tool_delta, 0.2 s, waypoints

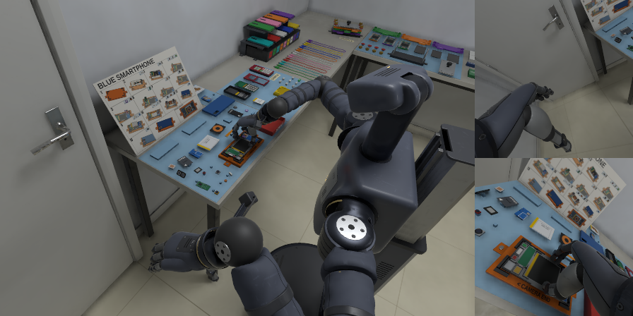R 77 760 892, -3 100 -2, -84 -1 54, 48, tips 15 17 124, 24 80 126, 6 79 125, -10 40 66, -21 39 59. L -64 581 274, 0 100 0, 93 0 -37, 96, tips 15 12 123, 21 -106 124, 4 -106 125, -13 -107 122, -28 -104 102. Base. Camera 800, 5 69 72, 100 -7 0

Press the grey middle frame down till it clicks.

R508500503500498500504t500495500i500501499m500502500r500500501l500501500 L500500500 B500500500
